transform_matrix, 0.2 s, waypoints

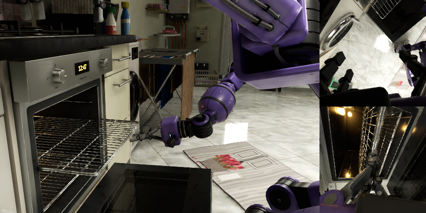R 665 98 551, 81 54 -24, -21 -12 -97, 0. L 463 459 952, 0 0 -100, 0 -100 0, 128. Camera -64 762 936, 65 -71 -26, -73 -68 1
right matrix: 0.551 -0.210 0.807 0.665 -0.834 -0.120 0.538 0.098 -0.016 -0.970 -0.241 0.551; gripper: 0.000
left matrix: 1.000 0.000 0.000 0.463 0.000 -1.000 0.001 0.459 0.000 -0.001 -1.000 0.952; gripper: 0.128

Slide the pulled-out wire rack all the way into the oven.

right matrix: 0.533 -0.200 0.822 0.666 -0.846 -0.122 0.519 0.101 -0.004 -0.972 -0.234 0.549
left matrix: 1.000 0.000 0.000 0.463 0.000 -1.000 0.000 0.458 0.000 0.000 -1.000 0.952
